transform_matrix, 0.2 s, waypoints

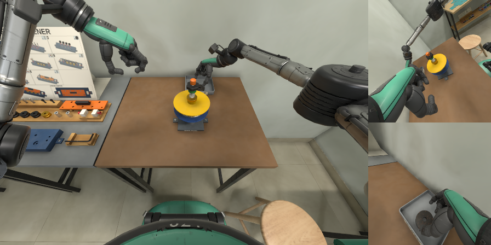R 705 -81 874, -16 34 -93, 91 42 0, 40, tips 15 10 125, 15 87 126, 6 44 71, -9 41 63, -21 40 57. L 486 162 1048, 0 0 -100, -19 98 0, 17, tips 17 -24 106, 17 -70 108, 6 -44 74, -10 -40 66, -21 -39 59. Base. Head 0 45. Camera 143 0 1268, 60 0 -80, 0 -100 0
right matrix: -0.393 0.905 -0.163 0.705 0.840 0.425 0.338 -0.081 0.375 -0.004 -0.927 0.874; gripper: 0.040; thumb: 0.015 0.010 0.125; index: 0.015 0.087 0.126; middle: 0.006 0.044 0.071; ring: -0.009 0.041 0.063; little: -0.021 0.040 0.057
left matrix: -0.982 -0.191 -0.002 0.486 -0.191 0.982 -0.001 0.162 0.002 0.000 -1.000 1.048; gripper: 0.017; thumb: 0.017 -0.024 0.106; index: 0.017 -0.070 0.108; middle: 0.006 -0.044 0.074; ring: -0.010 -0.040 0.066; little: -0.021 -0.039 0.059
base: 0.000 0.000 0.000
head: 0.002 0.786

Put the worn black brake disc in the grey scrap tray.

right matrix: -0.393 0.905 -0.163 0.693 0.839 0.426 0.339 -0.099 0.376 -0.004 -0.926 0.906; gripper: 0.046; thumb: 0.015 0.005 0.125; index: 0.015 0.088 0.125; middle: 0.006 0.044 0.075; ring: -0.010 0.041 0.065; little: -0.021 0.039 0.059
left matrix: -0.982 -0.191 -0.002 0.485 -0.191 0.982 0.000 0.162 0.002 0.000 -1.000 1.048; middle: 0.006 -0.044 0.073
head: 0.001 0.784
